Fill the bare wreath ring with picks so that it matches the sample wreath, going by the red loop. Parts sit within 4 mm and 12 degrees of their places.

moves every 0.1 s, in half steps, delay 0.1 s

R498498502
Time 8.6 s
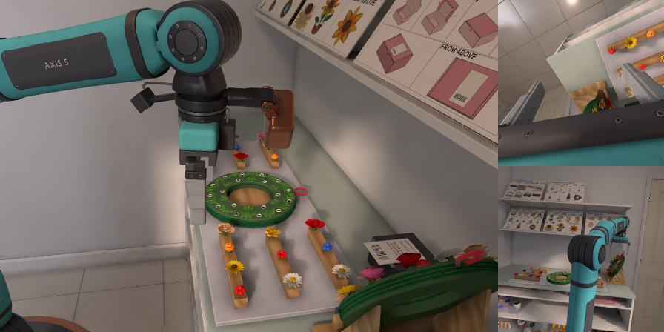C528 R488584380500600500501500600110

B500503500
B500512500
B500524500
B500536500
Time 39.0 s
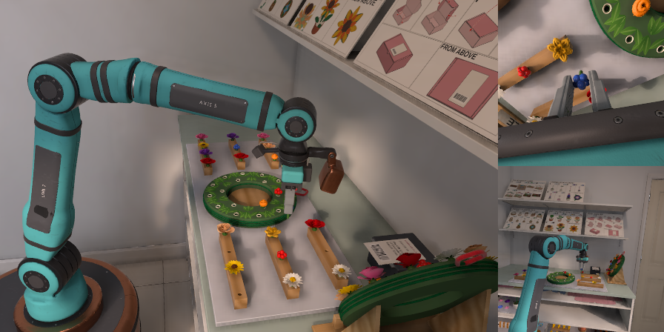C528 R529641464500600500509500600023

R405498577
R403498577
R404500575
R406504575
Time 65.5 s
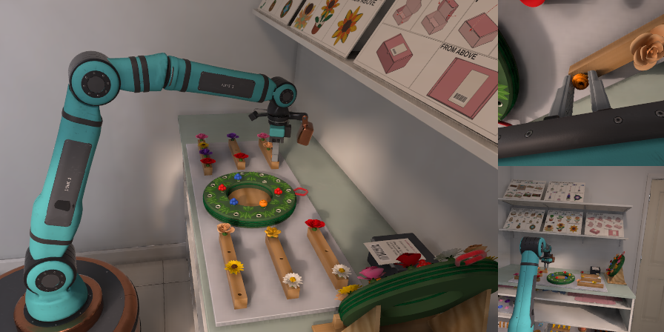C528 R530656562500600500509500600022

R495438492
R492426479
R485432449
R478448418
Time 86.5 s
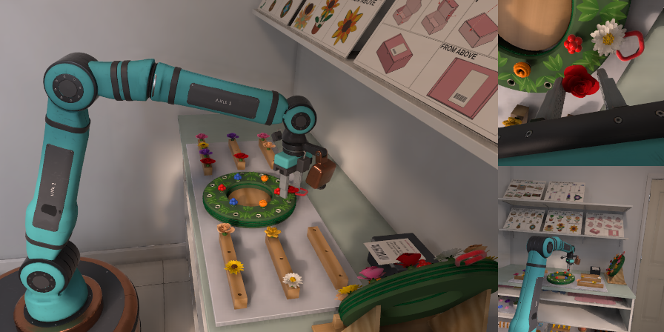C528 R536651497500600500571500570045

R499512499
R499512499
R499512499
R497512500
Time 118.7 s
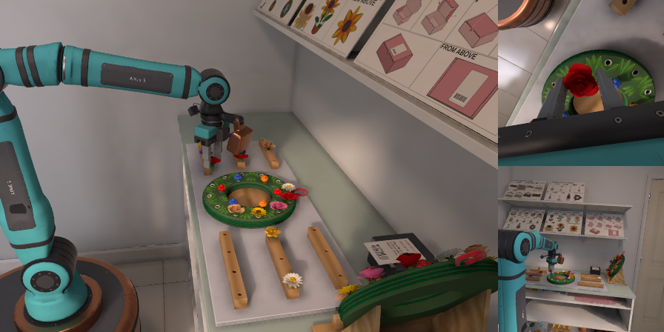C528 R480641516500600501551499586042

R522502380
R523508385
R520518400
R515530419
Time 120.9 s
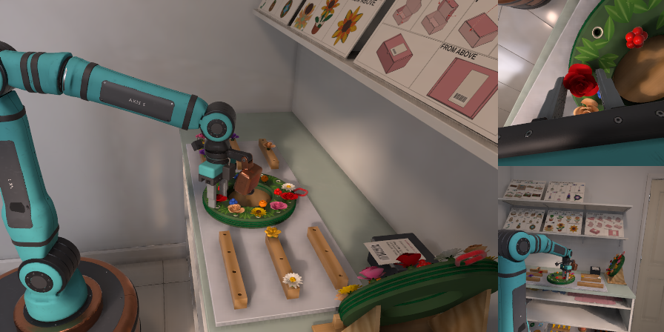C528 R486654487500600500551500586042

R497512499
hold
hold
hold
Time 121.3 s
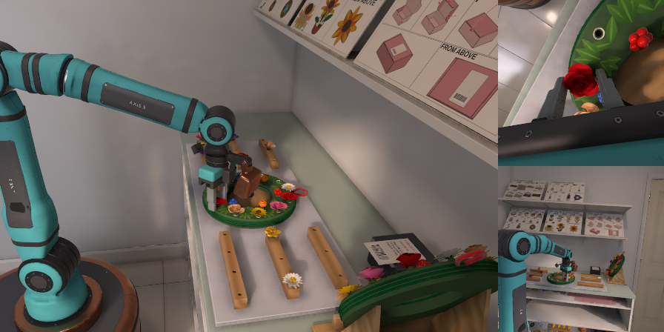C528 R486656487500600500551500586042

R498500501500500500510
R498500501500500500508
hold
hold
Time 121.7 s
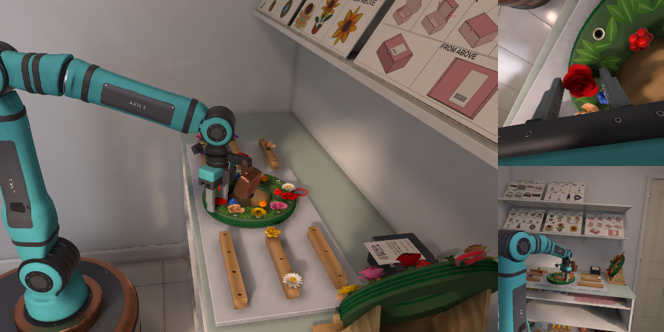C528 R486656487500600500551500586052

R499488498
R499472498
R507456491500496500500
R519448482500490500500
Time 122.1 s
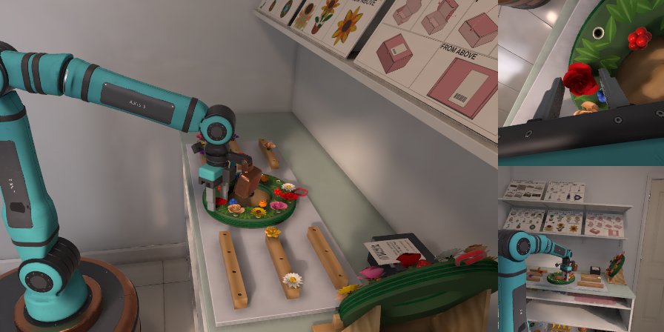C528 R486655487500600500551500586050

R543456463500484500504
R563472444500480500500
R579486432500480500500
R585494424500480500500
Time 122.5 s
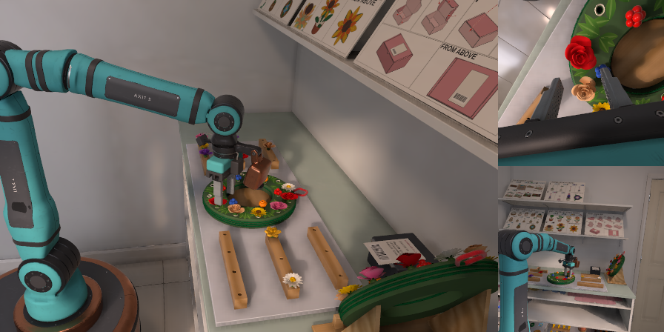C528 R493647481500600500543500590054

R586496423500480500500
R586498424499480498500
R583498429499480498500
R572500436497480499500
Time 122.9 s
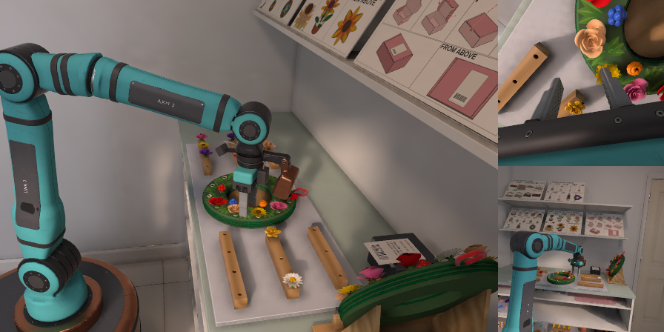C528 R508647467499600501531500595054

R558500449498482499500
R544502462498486499500
R527502475500490500500
R514500487500494500500
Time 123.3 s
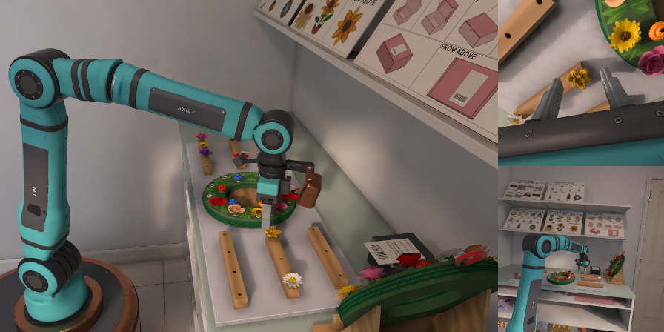C528 R520647457500600500521500598054

hold
hold
hold
hold
R500512500
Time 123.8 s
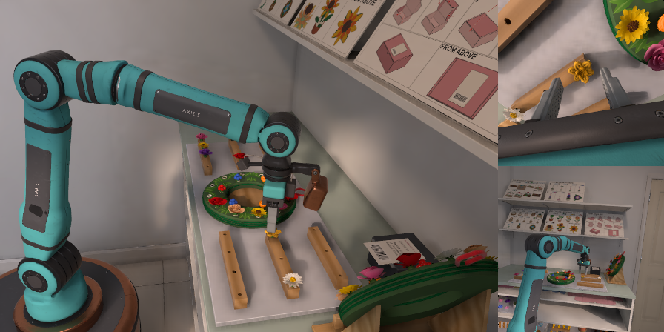C528 R522647456500600500518500598054

R500528498
R500538498
R498538500
R498526502
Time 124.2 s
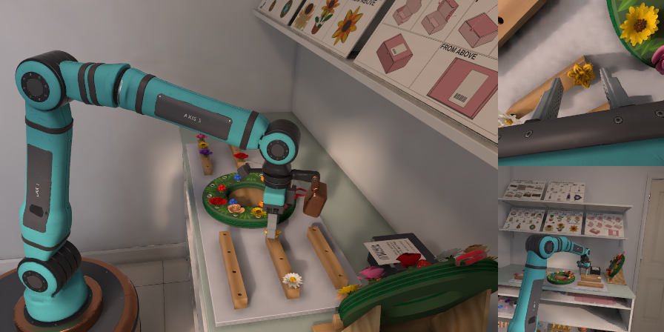C528 R522653455500600500518500598054

R498516502
R498508500
R498502500500500500479
R498500500
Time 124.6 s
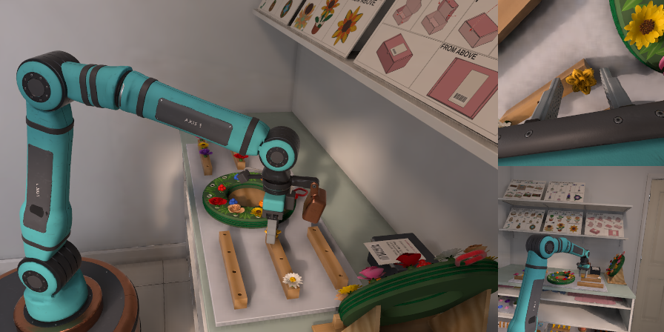C528 R522656455500600500518500598054

hold
R498500500
hold
R498500500500500500494
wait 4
R498482500
R496462501
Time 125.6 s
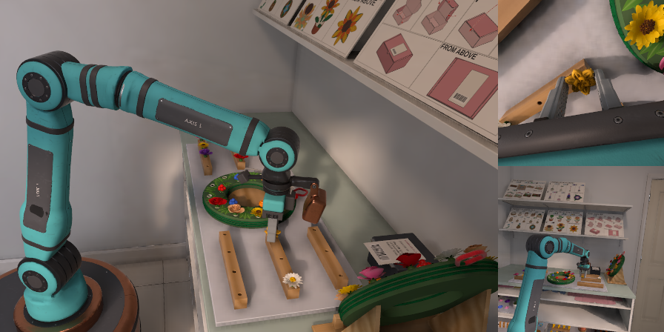C528 R522656455500600500518500598038

R493438505
R482426515
R463432539
R440450562
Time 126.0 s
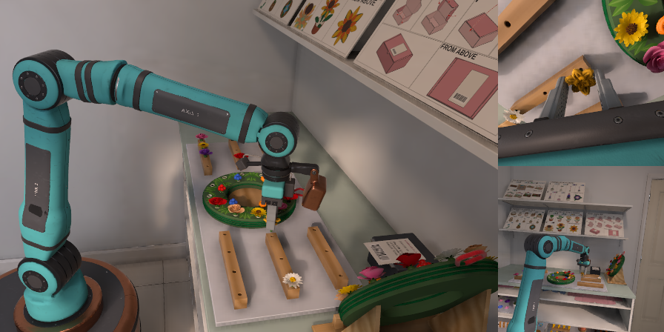C528 R521646457500600500518500598039

R423470579
R418486584
R417494589
R417498589
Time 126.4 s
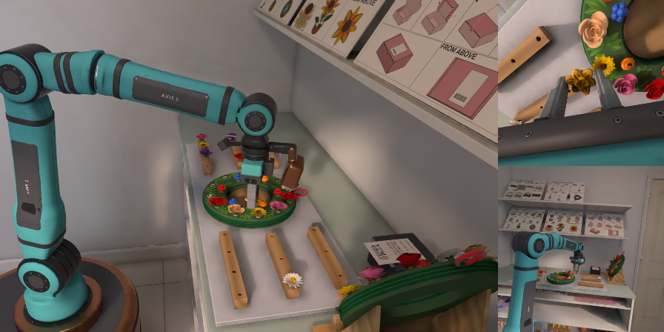C528 R508641470500600499518501598039

R414498587
R414498587
R414500587
R418506584
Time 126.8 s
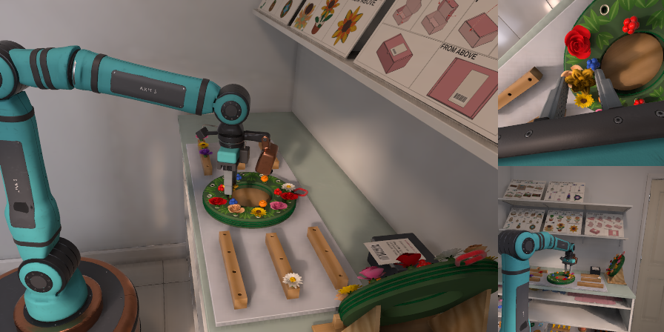C528 R493641486500600499518501598039

R428518572
R443530557
R464538537
R479536520
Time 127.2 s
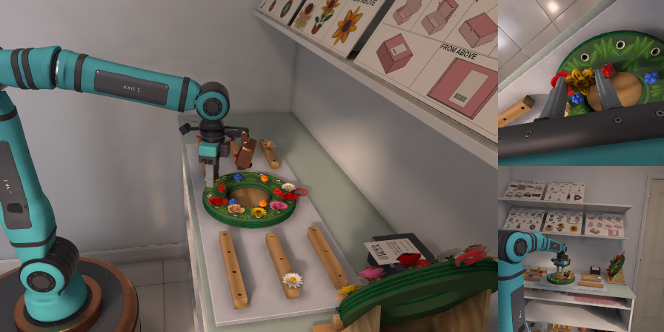C528 R481645498500600499518501598039

R491524508
hold
hold
hold
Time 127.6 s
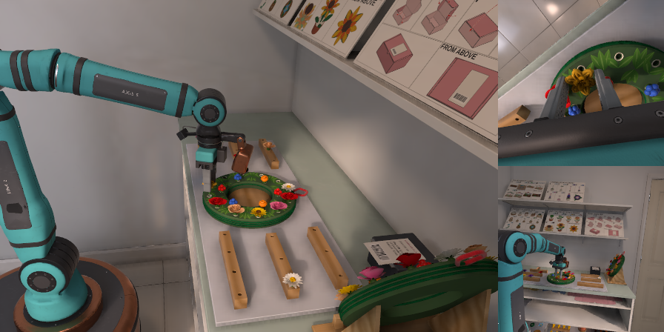C528 R479649500500600500518500598039

hold
R496500499
R496504499
R496508499
R498510500
R498510500
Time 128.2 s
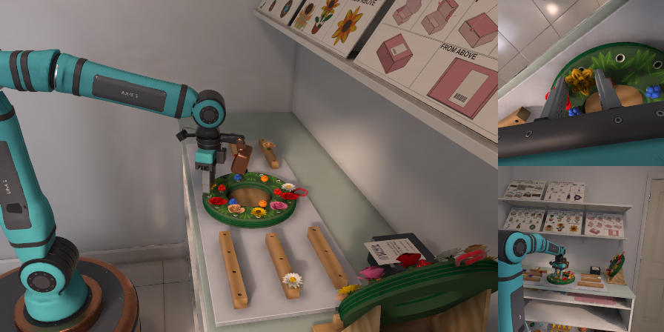C528 R479650500500600500518500598039

R498512500
R498512500
R498512500
R498512500
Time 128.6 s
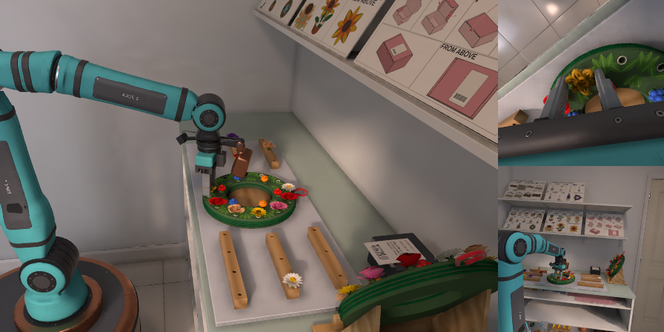C528 R479653500500600500518500598039

R498512500
R498512500
R498510500
R498508498
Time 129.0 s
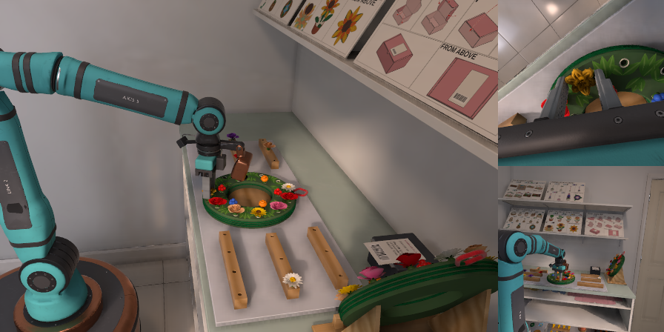C528 R479655500500600500518500598039

hold
hold
R498498500
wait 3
R498498500500500500510
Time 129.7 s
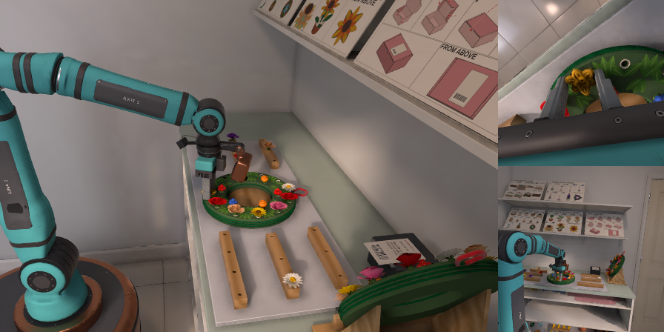C528 R479656500500600500518500598039

R498498500500500500508
hold
R498486498
R498468498
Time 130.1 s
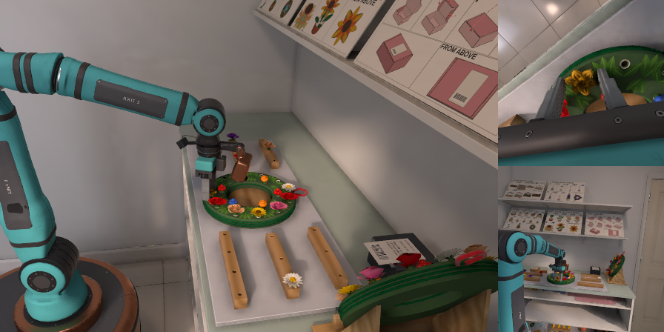C528 R479656500499600500518500598047

R497454515500504498500
R493448540500510498520
R485460572500516500500
R482474600500518500500
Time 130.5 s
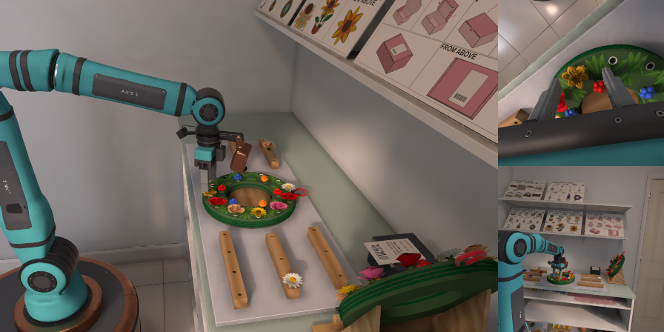C528 R478649504500600500522500598067

R479490618500518500500
R477496624500516500500
R477498626502516499500
R478498625503518501500
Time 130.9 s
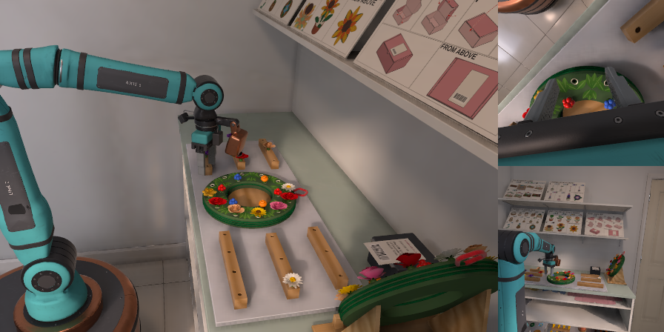C528 R475647525500600499532501595067

R479498626503518501500
R480498626503518501500
R479500626502518499500
R478498626502518499500
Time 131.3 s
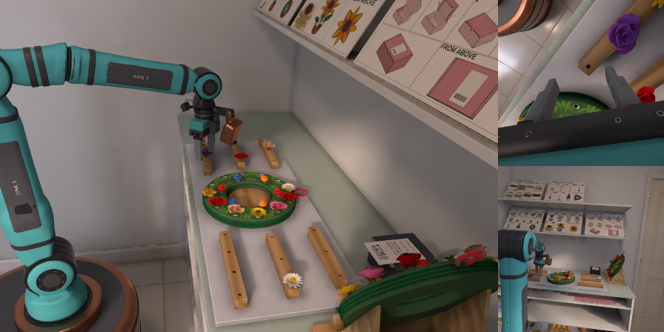C528 R472646547500600499542501591067

R477500627502518499500
R478500626503516501500
R478498625501516502500
R478498624501518502500
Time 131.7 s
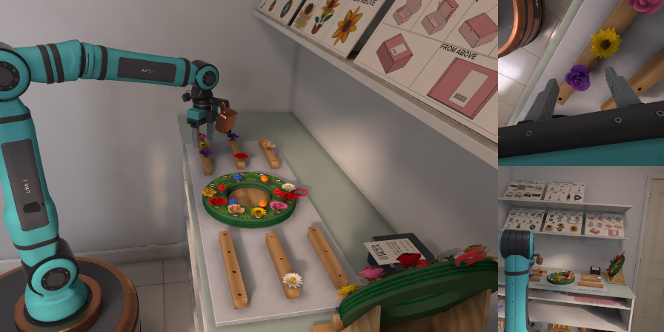C528 R468647570500600499552500586067

R479500614501518502500
R482500600503518501500
R487502578503516500500
R490502560502514499500
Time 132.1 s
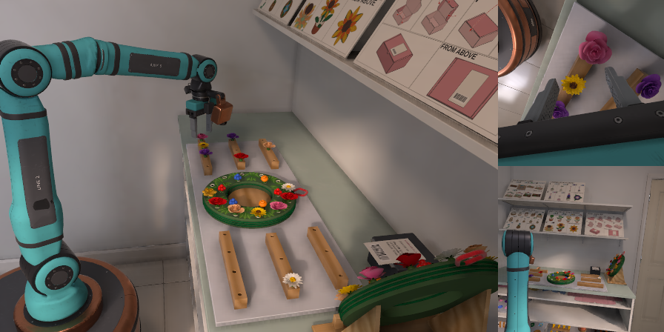C528 R465647589500600499561501579067

R493502536
R494500518
hold
hold
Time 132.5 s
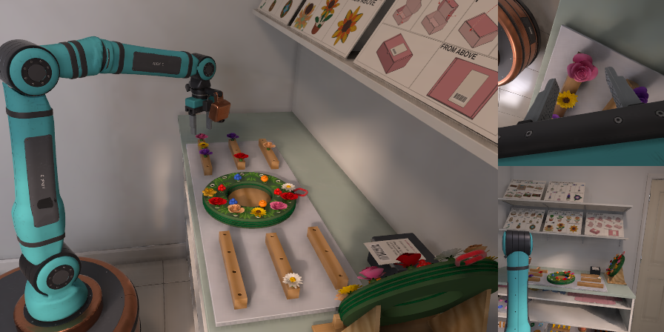C528 R464647596500600499565500576067

hold
hold
hold
R499498496
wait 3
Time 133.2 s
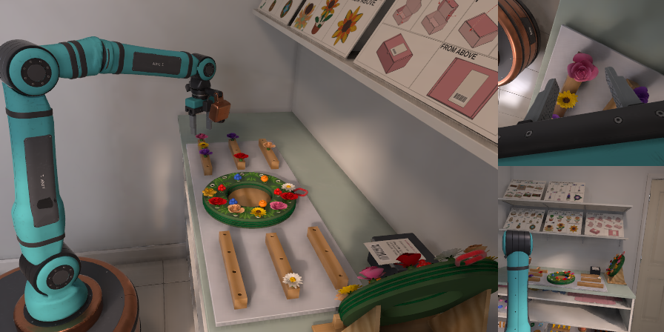C528 R464647596500600500565500576067

R498512501500500500492
R498526504
R497538505
R498536504
R497526500
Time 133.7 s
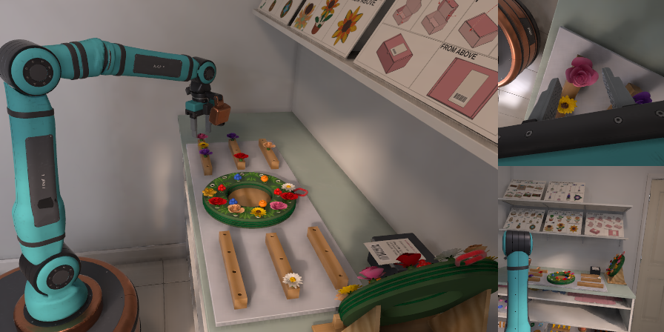C528 R464652596500600499565500576059

R499516498
R499508498
R499502498500500500480
R499500498
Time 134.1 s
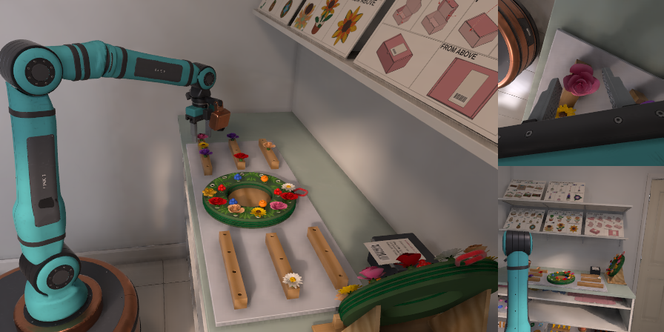C528 R464656597500600499565500576059

hold
R497498497
hold
R497498497500500500492
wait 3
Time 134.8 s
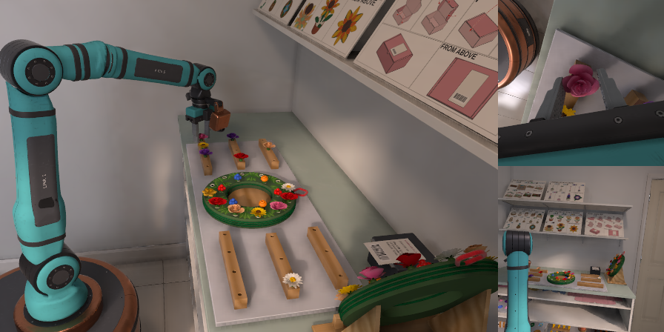C528 R464656597500600500565500576045

hold
R497478497
R499456496
R500432484
R504424468
R511434433
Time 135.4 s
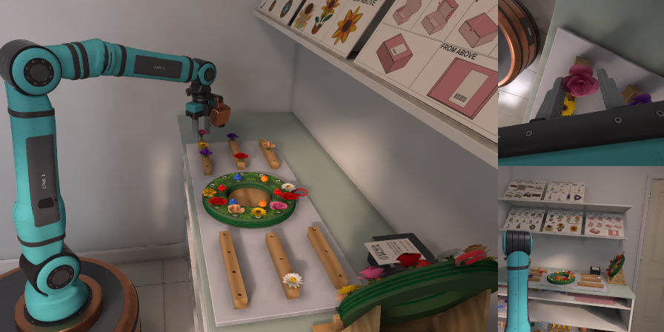C528 R464650596500600500565500576046

R518454401
R523476378
R525488369
R527496367
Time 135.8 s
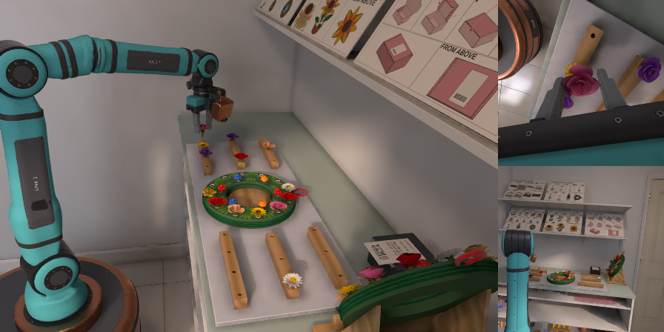C528 R467641581500600500565500576045

R525498366
R525500366
R525498366
R525498366
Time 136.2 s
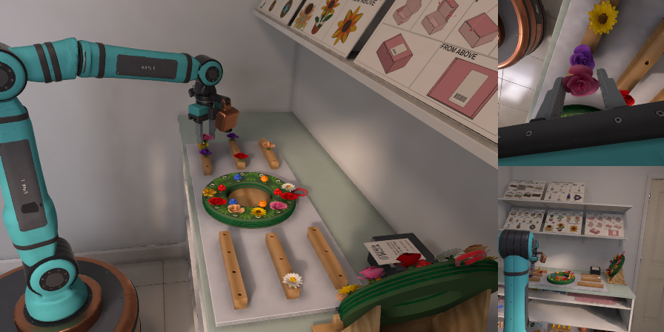C528 R472641558500600500565500576045

R525498366
R525500366
R526504370
R522516387
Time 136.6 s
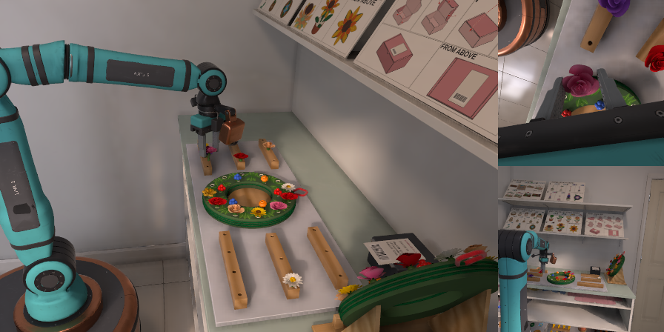C528 R477641534500600500565500576045

R516530408
R511540438
R506540466
R502528487
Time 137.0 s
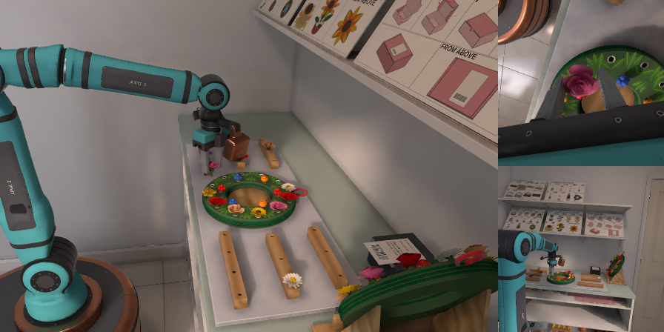C528 R480646517500600500565500576045

R499512496500500500500
hold
hold
hold
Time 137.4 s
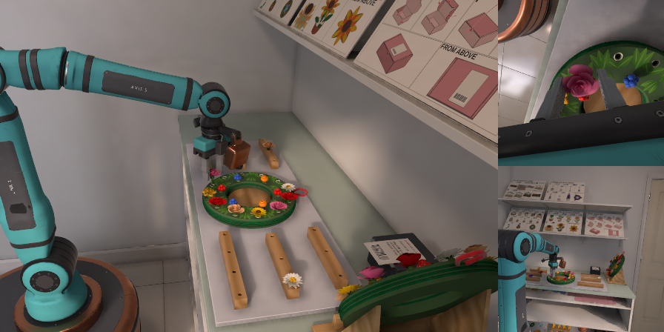C528 R480649515500600500565500576045

hold
hold
R498498501
hold
hold
R498498501
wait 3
R497500500
R497504500
R499508498
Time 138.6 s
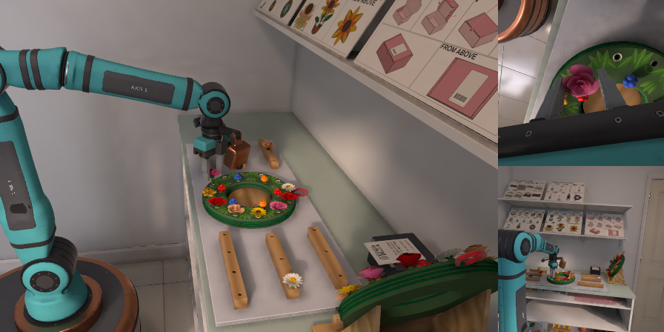C528 R481650516500600500565500576045

R499510498
R499512498
R497512500
R497512500
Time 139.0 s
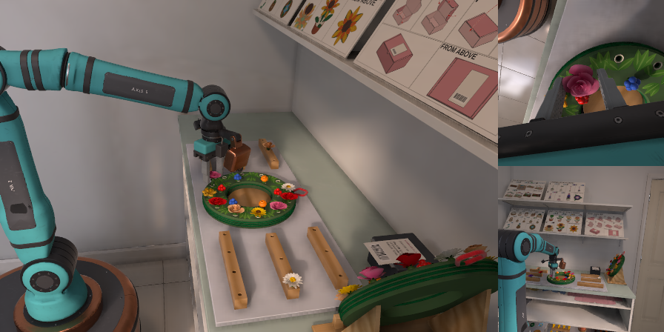C528 R481652515500600500565500576045

R497512500
R497512500
R497512500
R497512500
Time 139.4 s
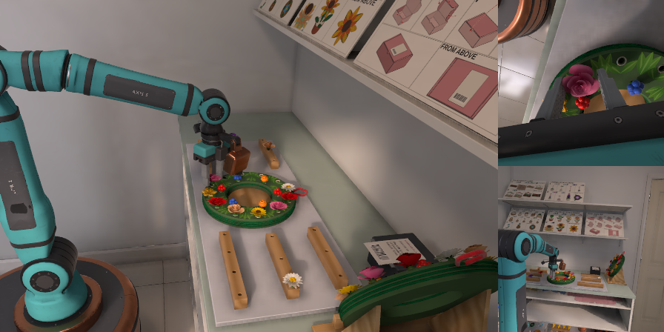C528 R480654515500600500565500576045

R499510498
R499506498
hold
R497500500
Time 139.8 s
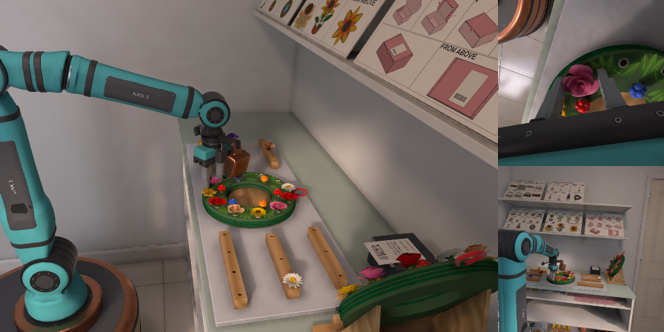C528 R481656515500600500565500576045

hold
hold
R497500500500500500510
R497500500500500500508
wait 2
